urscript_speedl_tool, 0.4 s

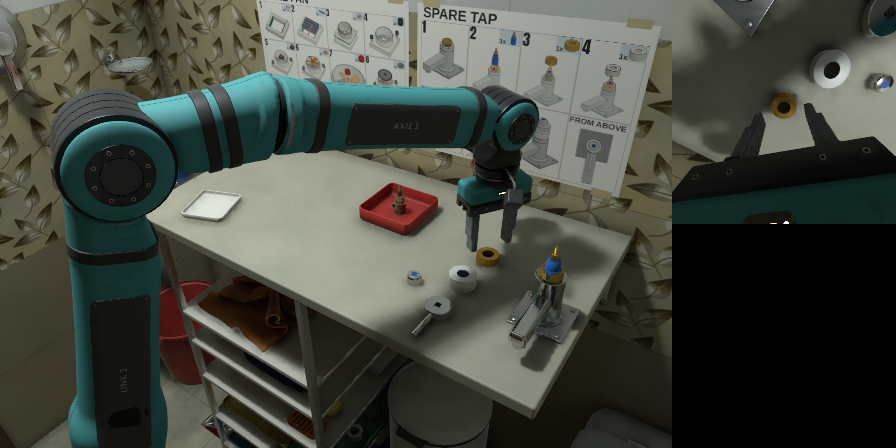R 224 582 778, 0 100 0, -95 0 -30, 55. Camera 629, -4 56 83, 100 7 0

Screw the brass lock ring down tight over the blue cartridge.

speedl(in_tool([0.003, 0.000, 0.059, 0.00, 0.00, 0.00]), a=5)
rq_move(127)
